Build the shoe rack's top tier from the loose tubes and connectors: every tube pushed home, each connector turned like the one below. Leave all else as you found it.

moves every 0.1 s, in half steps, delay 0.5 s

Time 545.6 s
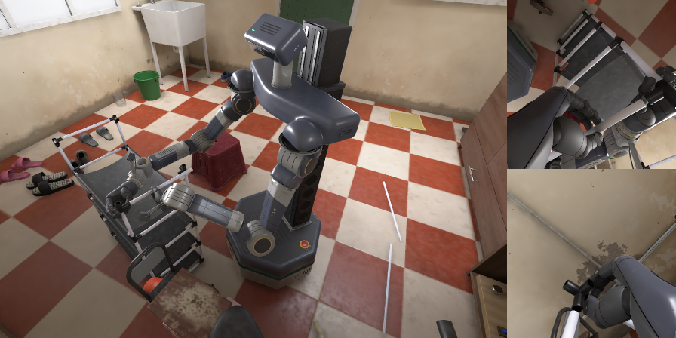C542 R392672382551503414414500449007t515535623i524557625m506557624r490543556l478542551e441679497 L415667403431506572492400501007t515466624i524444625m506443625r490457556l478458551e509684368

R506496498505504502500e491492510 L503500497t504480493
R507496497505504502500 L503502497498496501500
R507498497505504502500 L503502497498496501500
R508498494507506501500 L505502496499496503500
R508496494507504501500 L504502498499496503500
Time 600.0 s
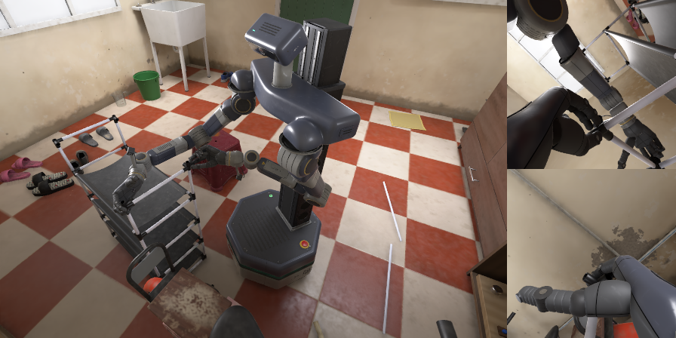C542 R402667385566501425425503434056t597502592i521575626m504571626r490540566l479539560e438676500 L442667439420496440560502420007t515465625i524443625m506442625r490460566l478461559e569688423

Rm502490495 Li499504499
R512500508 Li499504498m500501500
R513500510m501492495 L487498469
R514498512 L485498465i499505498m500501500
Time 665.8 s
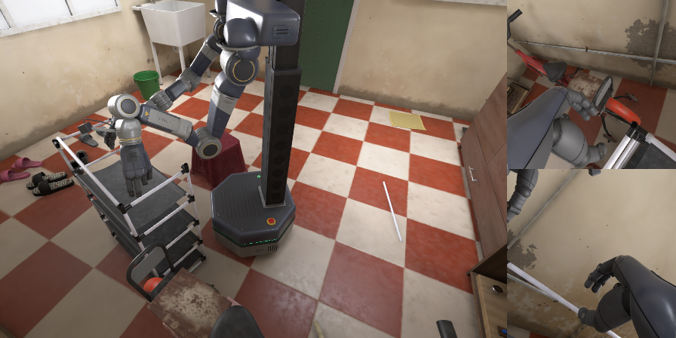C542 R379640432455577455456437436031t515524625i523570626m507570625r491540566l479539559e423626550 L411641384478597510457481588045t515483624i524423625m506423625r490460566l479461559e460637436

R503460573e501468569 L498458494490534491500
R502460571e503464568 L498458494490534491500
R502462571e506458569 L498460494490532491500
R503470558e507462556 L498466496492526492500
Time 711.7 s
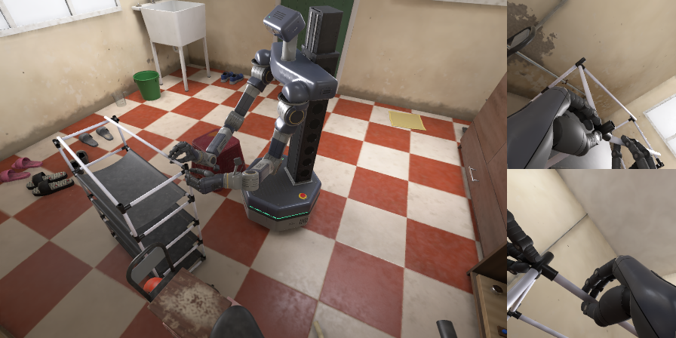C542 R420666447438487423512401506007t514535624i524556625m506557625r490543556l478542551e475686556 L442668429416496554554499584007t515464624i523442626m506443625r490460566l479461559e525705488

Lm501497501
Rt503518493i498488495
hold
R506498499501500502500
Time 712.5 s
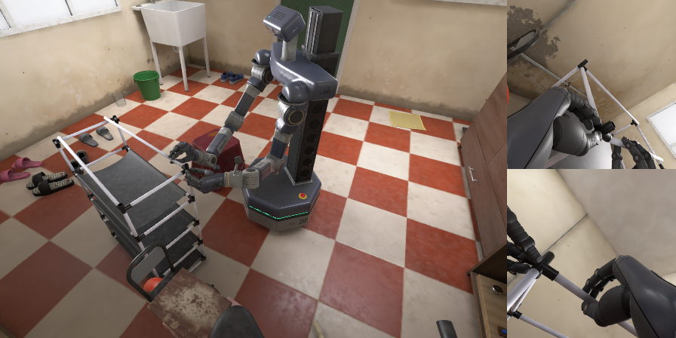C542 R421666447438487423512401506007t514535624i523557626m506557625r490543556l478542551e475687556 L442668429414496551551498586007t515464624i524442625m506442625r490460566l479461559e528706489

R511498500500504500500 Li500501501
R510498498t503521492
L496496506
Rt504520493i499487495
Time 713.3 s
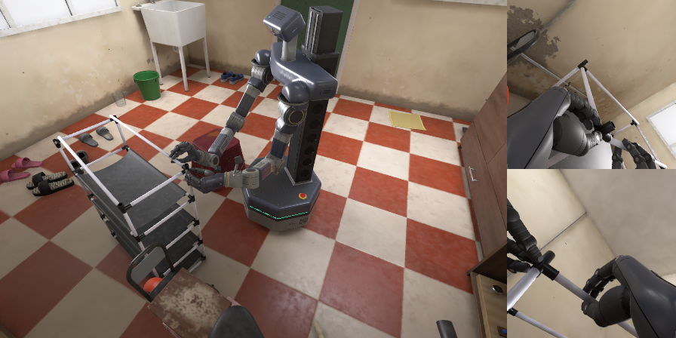C542 R421666448434487426513401506007t514535624i522556625m506557625r490543556l478542551e477688556 L442668429414496551551498586007t515464624i524443626m506442625r490460566l479461559e528706490

R504500500
R503498501 Li500499499
R502498499t503518494i497488495m500495497
R502498499t503517494
R502498499
Rm499496498 Li500500501
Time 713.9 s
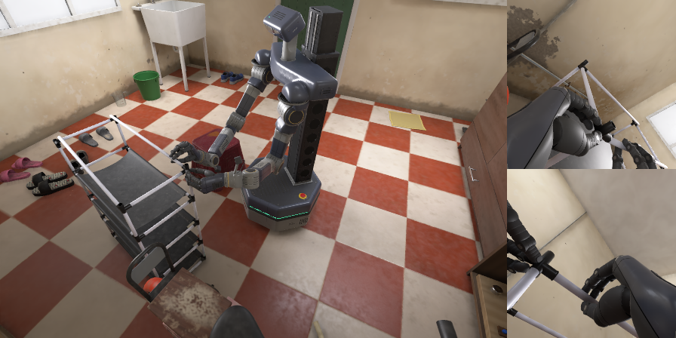C542 R421666448434487426513401506007t515535624i524556625m506557625r490543556l478542551e477688556 L442668429414496551551498586007t515464624i524443626m507442626r490460566l479461559e528706489

Rt503519493 Lm499500500
hold
Rt503520493i497487495m500494498
Li500501500
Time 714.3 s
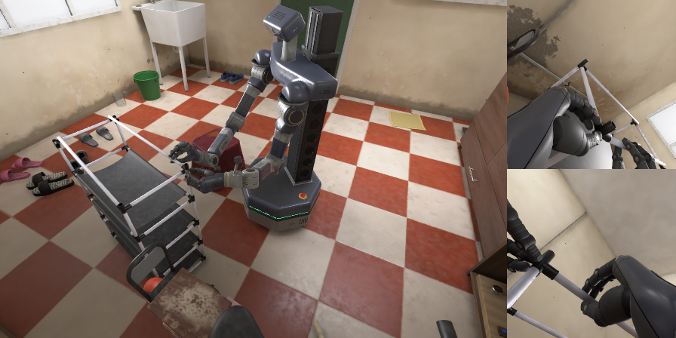C542 R421666448434487426513401506007t515534624i524556625m507557625r490543556l478542551e477688556 L442668429414496551551498586008t515464624i524442625m507442626r490460566l479461559e528706489

hold
Rt503519493m499495497 Lm501500500
R503496501i498488495 Li499501499
Rt503518494 L502496504
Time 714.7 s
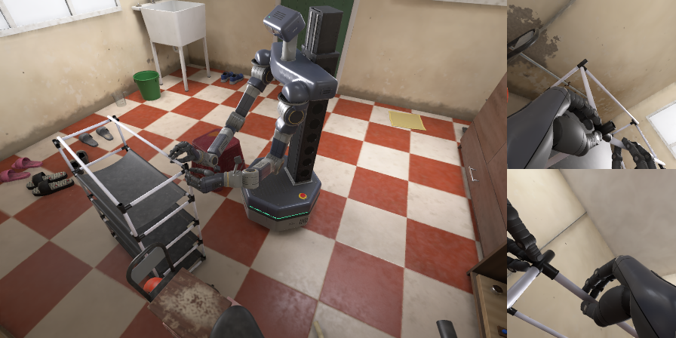C542 R420666448434487426513401506007t515535624i524556625m506557625r490543556l478542551e477687556 L442668429414496551551498586008t515464624i524442626m506442625r490460566l479461559e528706489

R501496502
Rt503520493i497488495 L501496502
hold
Li500499500
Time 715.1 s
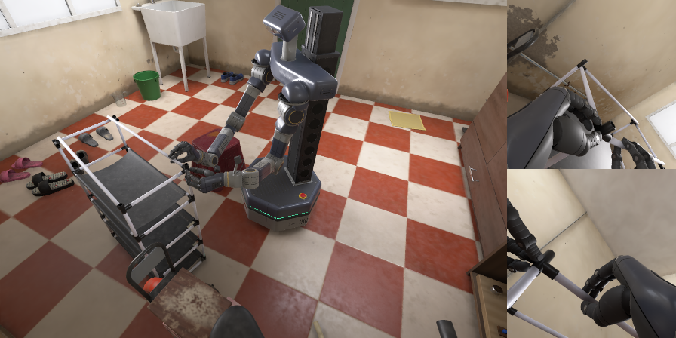C542 R420666448434487426513401505007t515535624i523556626m507557625r490543556l478542551e477687556 L442668429414496551551498586007t515464624i524442626m506442625r490460566l479461559e528706489

Rt503521492i498487495
Rm500494498
hold
hold
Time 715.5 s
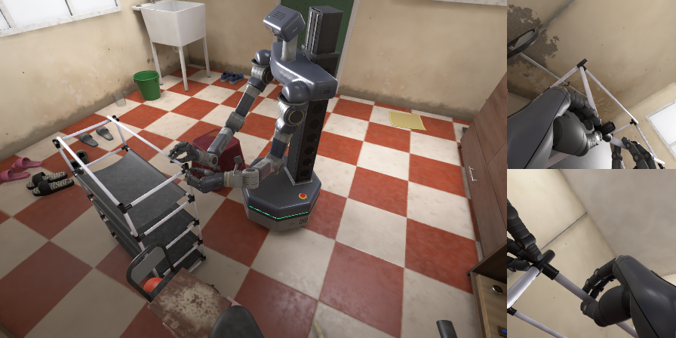C542 R420666448434487426513401505007t515534624i524556625m506557625r490543556l478542551e476687556 L442667429414496552552498586007t515464624i523443625m507442625r490460566l479461559e528706489

hold
R504498500t503520493i498487495m499495498 L499498503
R506498499
R506498499t503519493i498488495 L497498503
R506498498 L497498503
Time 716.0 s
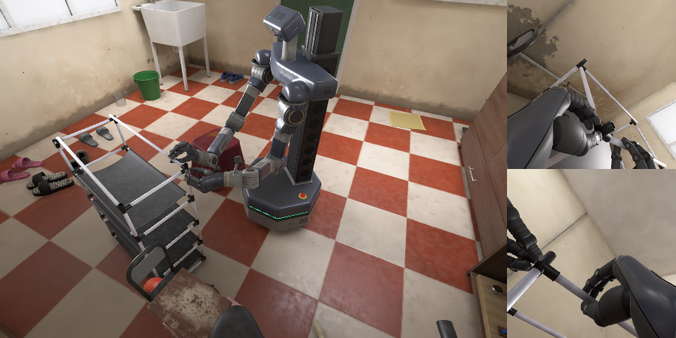C542 R420666448434487426513401505007t515535624i523556626m507557625r490543556l478542551e476687556 L442667429414496552552498586007t515464624i523442625m507442625r490460566l479461559e527706489

R507498497t503518494 L496498506m499500500
R507498497 L496498506
R508498499 L496498506
R507498497 L495498509m500498501
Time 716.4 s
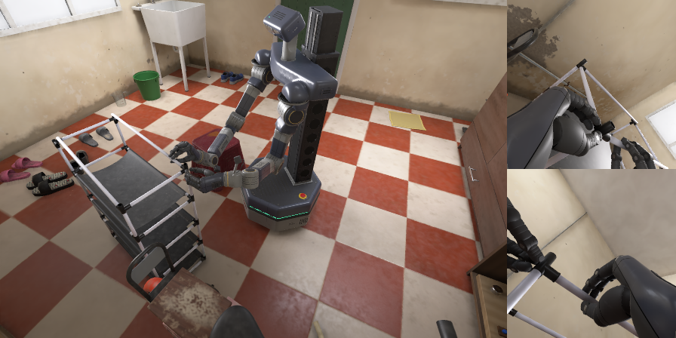C542 R421666448434487426513401505007t515535624i523556626m507557625r490543556l478542551e477687556 L441667429414496551552498586007t515464624i523442625m507442625r490460566l479461559e527706489

R509498496m500496498 Li501500501
R509498496 L495498509m501498502
R511498495 L493498509m501498502
hold
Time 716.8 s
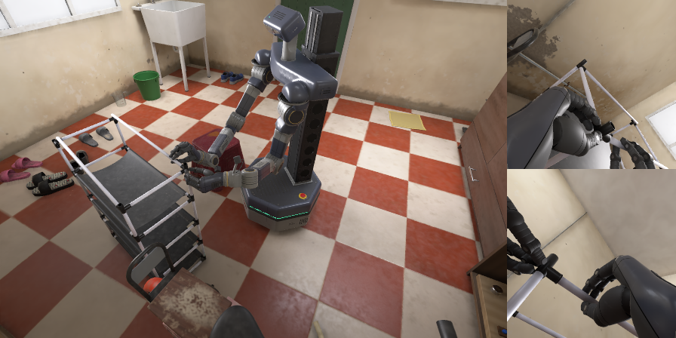C542 R421666447434487426513401505007t514534624i523556625m506557625r490543556l478542551e477687555 L441667429414496551551498586007t515464624i523442625m506443624r490460566l479461559e527706489

hold
R509500496 Lm500497502
R511500495 L494496511
R513500494 Li499501499
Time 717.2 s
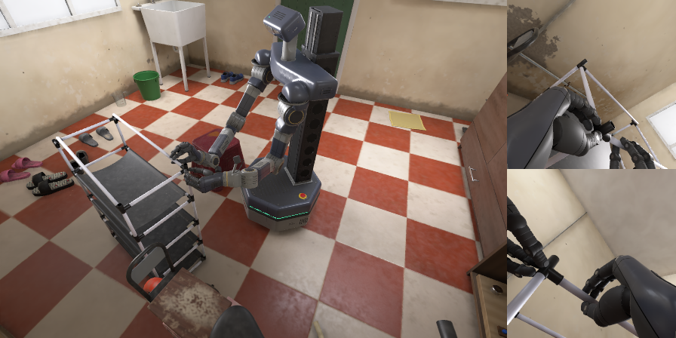C542 R422666447434487426513401506007t514534624i523556625m506557625r490543556l478542551e477687555 L441667429414496551551498586007t515464624i524442626m506443624r490460566l479461559e528706490

R513500494 Lm501497502
R512500493 L492496512
R512500493
R515498494
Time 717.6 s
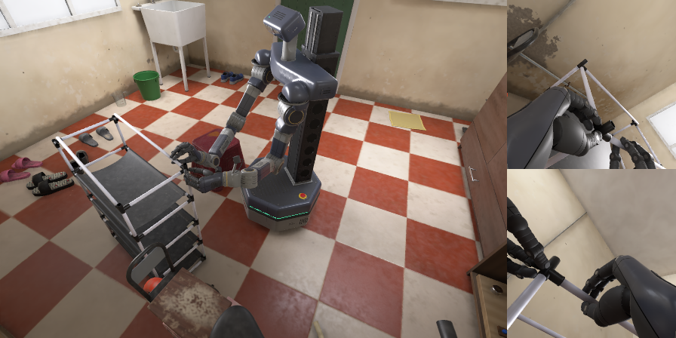C542 R422666446433487427513401506007t514534624i523556625m506557625r490543556l478542551e477687555 L440668430414496551551498586007t515464624i524442626m506443625r490460566l479461559e528706490

R515498494t505519493 L493494514
R514500492 Li499502500
R514500492
L490496513i498502500m501497502
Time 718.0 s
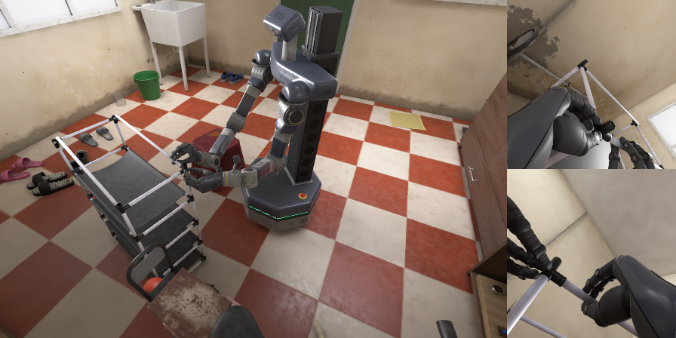C542 R423666446433487427513401506007t514534624i523556625m506557625r490543556l478542551e478687554 L440668430414496550550498586007t515464624i524441625m506442625r490460566l479461559e528706490

hold
Rt506520493m500495498
R515498494 Li499503499
hold
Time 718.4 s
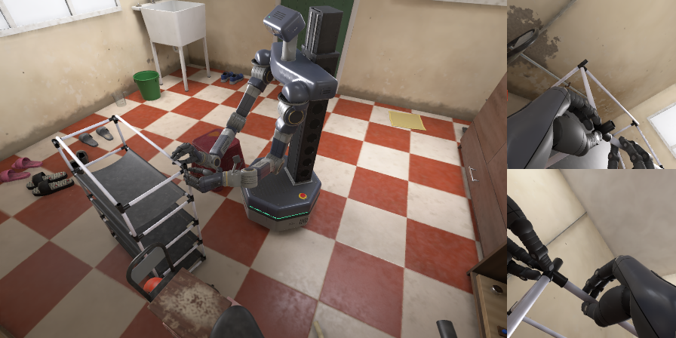C542 R423666445433487427513401506007t514534624i523556625m506557625r490543556l478542551e478687554 L440668430414496550550498586007t515464624i524441626m506442625r490460566l479461559e528706490

hold
Lm501496502
Li499503499
L495496513
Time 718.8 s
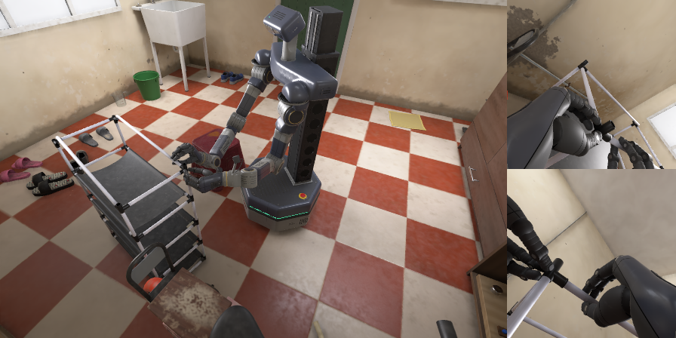C542 R423666445433487427513401506007t514534624i523556625m506557625r490543556l478542551e478687553 L440668429414496550550498586007t515464624i524441626m506442625r490460566l479461559e528706490

L498496512
R514498496 L499496509
L501496506i498504498m501496502
R510498498 L504496505
R508498499 L509496501
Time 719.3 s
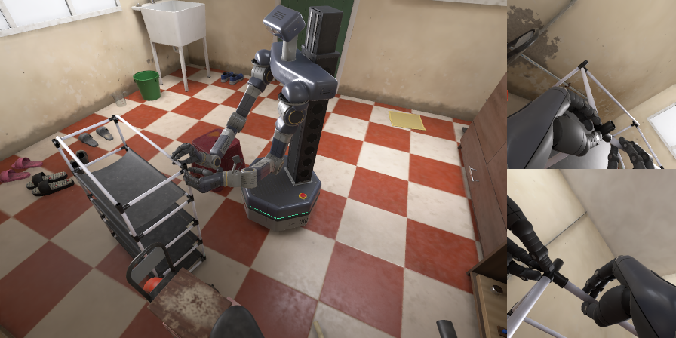C542 R423666445433487427513401506007t514534624i523556625m507557625r490543556l478542551e478687554 L440668429414496550550498587007t515464624i524442626m506443625r490460566l479461559e528706490

L512496497i500502499m501496501
R505498502 L514496492i501499501
Li501497501m500499500
Li501497501m499502499
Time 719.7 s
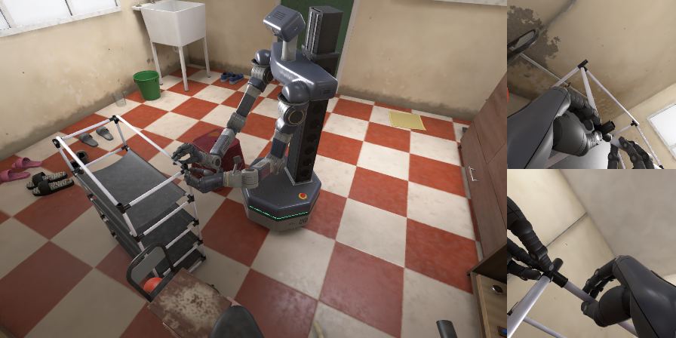C542 R424666445433487427513401506007t514534624i523556625m507557625r490543556l478542551e478687554 L441668429414496550551498586007t515464624i524442626m506443625r490460566l479461559e528706490

L503498501m499504499
hold
hold
hold
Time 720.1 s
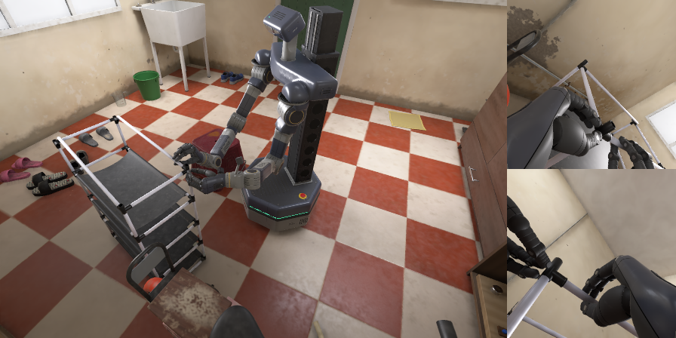C542 R425666445434487426513401505007t515534624i523556625m507557625r490543556l478542551e479687554 L443667428414496552552498586008t515464624i523445624m507438627r490460566l479461559e527706489

Rt502510497i499494498m500498499 L530490485497502499500t500509500i500491500m500492499
Rt500499500i500499500m500499500 L556482469495504498500t500512500i500488501m500488500
R501498502t500498500i500502500m500502500 L545484479484512494500t500511500i500489500m500489500
Rt500497500i500503500m500503500 L520490500476520491500
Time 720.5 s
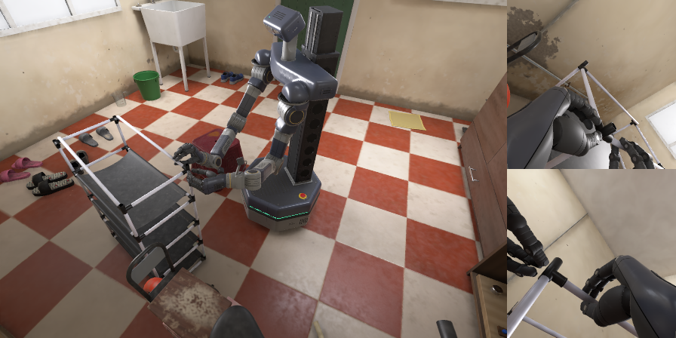C542 R425666445434487426513401505007t515534624i523556625m507557625r490543556l478542551e479688554 L444667428414496552552498586008t515464624i524442625m507441626r490460566l479461559e527706489

R502498506t500497500i500504500m500504500 L508492509474522489500i500498500
R506498508t500493500i500509500m500508500r500499502l500499501e495504509 L508492509474522489500
R516500517t501490499i500511499m500510500r500497503l500499504e500512520 L508492508474522489500
R524504527t500493500i500509500r500498506l500499503 L506492508474522489500
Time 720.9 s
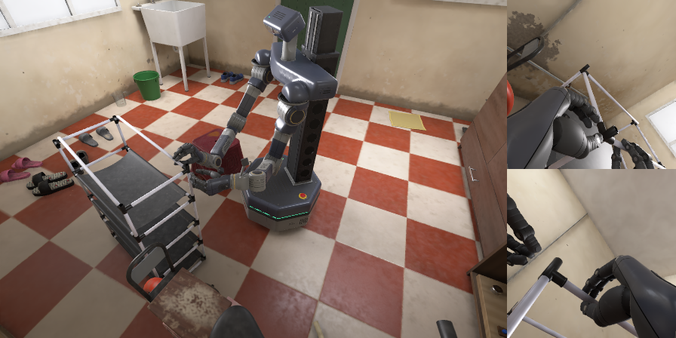C542 R425666445434487426513401505009t515533624i523557626m507557625r490543556l478542551e478688554 L450666424415497553553499585020t515470624i524435625m506436625r490460566l479461559e525705486

R531508537t500497500m499505500r500499504l501499505 L507490510474522489500
R538512543499500498500t500501500r500500503l500500503 L507492510474522489500
R537516545493498488500r500500502l500500503 L507492510474524489500
R534518544485494476500r500500502l500500502 L507492510474524489500e493482459
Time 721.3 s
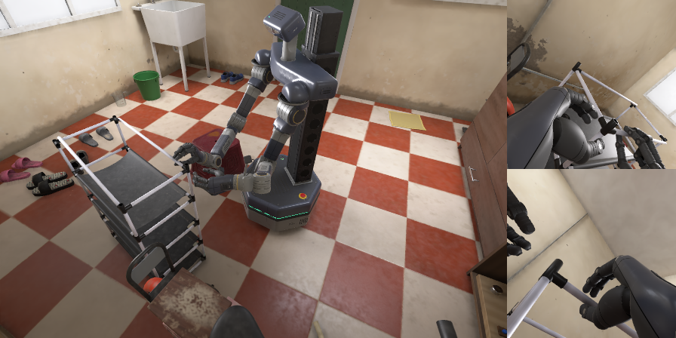C542 R425666446434487426513401505018t515529625i523561626m507562625r490542556l478541551e478688555 L454665425425514564566510575031t515476624i524430625m506430626r490460566l479461559e517702478

R529522542480494469500r500500502 L507492510472522490500e504486459
R528524540480494469500r500500502 L507492512474522489500e509486459
R527524538482492468500r500500502l500499501 L507490512474522489500e511486459
R525524537482492468500 L506492513474522489500e511484460
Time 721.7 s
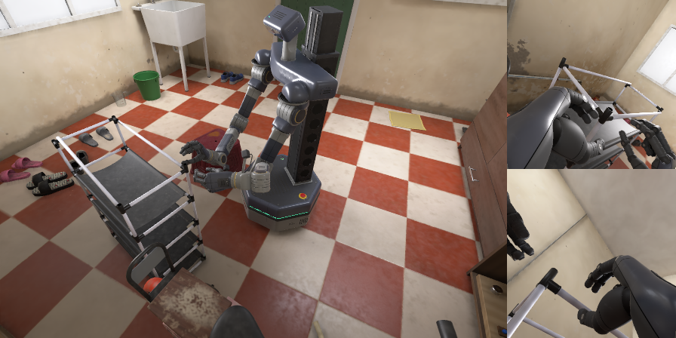C542 R432668453434488426512401505033t515522624i523570626m506570625r490540562l479540556e482695564 L455664427438533571578517560032t515476624i524430626m506430626r490460566l479461559e512697469

R525526537480494469500 L506492513475522491500e510484463
R525526537480494469500l501500501 L506492513475522491500e512482462
R525524539482494468500 L506492513474522489500e516482461
R525524539482494468500 L506492515474522489500e521480458
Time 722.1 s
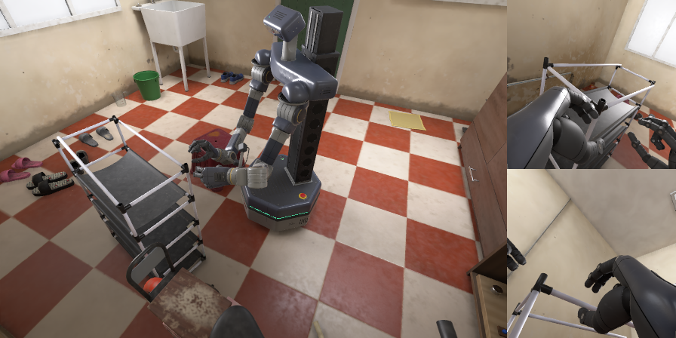C542 R438673462435493424491402517032t515523624i523570626m506570625r490540564l478540558e491701571 L457664429454552572589520542032t515476624i524430626m506430626r490460566l479461559e512694460

R525526537483494470500 L506492515474522489500e525478457
R525526537481494471500 L506494513474522489500e527476456
R525524537480494469500 L506494515475522491500e526474459
R525524537482492468500 L506494515475522491500e523470462
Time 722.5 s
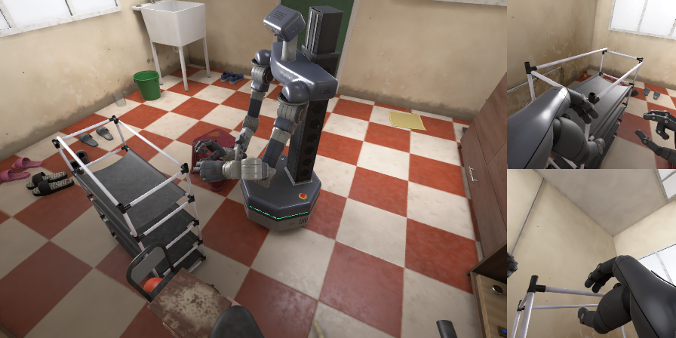C542 R443679469438497422470409528032t515523624i523570626m506570625r490540565l478539559e498705578 L459663431469567567595520524032t515476624i524430626m506430626r490460566l479461559e515690451

R524526540482492468500 L506494515474522489500e520466461
R524526540482494468500 L506494515474522489500e517466462
R523526538482494468500 L506494515475522491500e514464466
R525526537481494471500 L507494517475522491500e513462468
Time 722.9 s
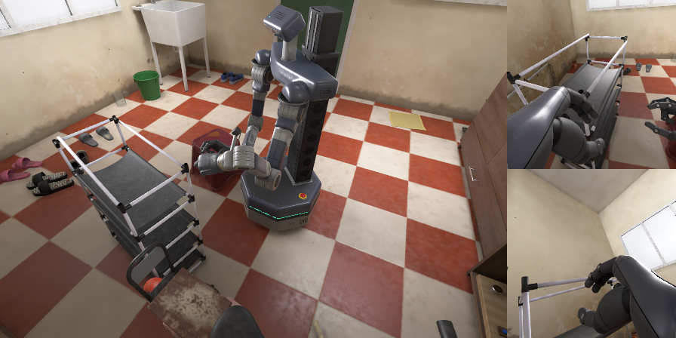C542 R449685478442501419445425538032t515523624i523570626m506570625r490540566l479539560e505707585 L461662434488583554599513502032t515476624i524430626m506430626r490460566l479461559e520685441

R525526537481494471500 L507494517474522489500e511460469
R525526537482492468500 L507496517474522489500e507456471
R525526537482492468500 L509496516474522489500e507460475
R525526539482494468500 L508496514475520491500e505458476
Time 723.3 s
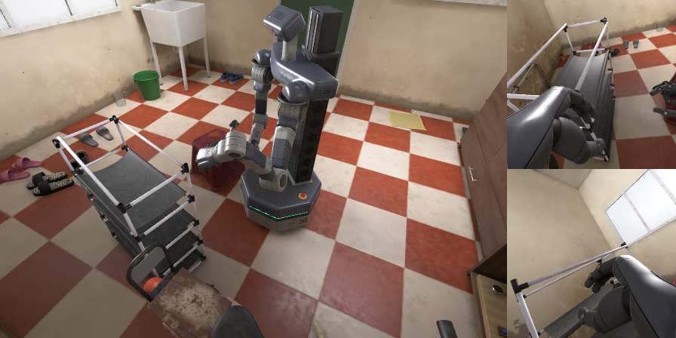C542 R454691485447503416429444543032t515523624i523570626m506570625r490540566l479539560e512707593 L462662436501592540599505485032t515476624i524430626m506430626r490460566l479461559e524678433

R525526537482494468500 L507496517475522491500e503454477
R521524534484494472500 L507496517476520491500e500454480
R514514522488496483500 L506496508484512494500e500472489
L503498503e499492498
